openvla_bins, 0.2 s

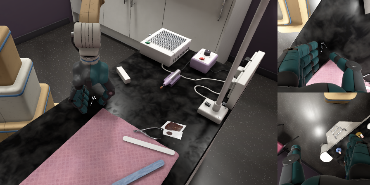R -814 174 357, -6 72 69, 99 -4 14, 156, tips 0 -96 181, 43 93 184, 14 93 184, -14 93 184, -43 93 184. L -171 26 821, -8 73 68, 99 1 12, 38, tips 0 34 180, 43 -30 184, 14 -30 184, -14 -30 184, -43 -30 184. Camera 1389, 6 -72 -69

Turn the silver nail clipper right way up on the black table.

128 128 128 128 128 128 255 128 128 128 128 128 128 128 128 128 128 128 128 128 128 128 124 129 126 126 150 147 62 128 128 128 128 128 128 128 128 128 128 128 128 128 128 128
